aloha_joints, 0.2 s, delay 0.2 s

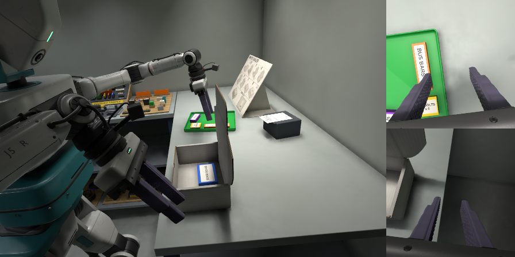R joints 105 61 -90 136 70 -85 76, 452 -220 141, 57 0 -82, 0 -100 0, 39. L joints 91 56 -79 81 86 -89 16, 569 371 101, 21 -4 -98, -16 -99 1, 71. Torso joints 311. Base. Camera 509 -562 467, -2 91 -42, 100 -2 -10
[1.593, 0.979, -1.386, 1.414, 1.501, -1.562, 0.271, 0.55, 1.830, 1.071, -1.571, 2.381, 1.228, -1.484, 1.324, 0.30, 0.311, 0.000, 0.000, 0.000]

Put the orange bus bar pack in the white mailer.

[1.589, 0.947, -1.418, 1.129, 1.505, -1.516, 0.020, 0.53, 1.826, 1.072, -1.574, 2.383, 1.223, -1.482, 1.326, 0.30, 0.313, 0.000, 0.000, 0.000]
